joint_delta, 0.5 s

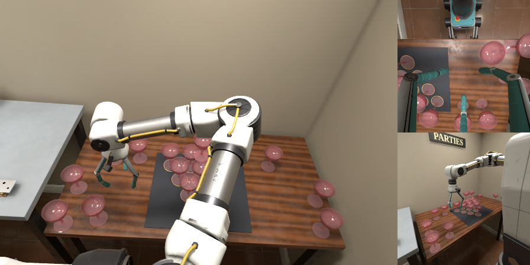R joints 106 25 -106 122 96 -75 34, 463 8 943, 0 -1 -100, 50 86 0, 87, tips 0 -50 199, 44 25 199, -43 25 200. Torso joints 356. Base. Camera -76 -215 1733, 71 -4 -70, 1 -100 7

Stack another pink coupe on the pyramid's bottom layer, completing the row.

R463367494498456530640501t500500500i500500500m500500500 B500500500
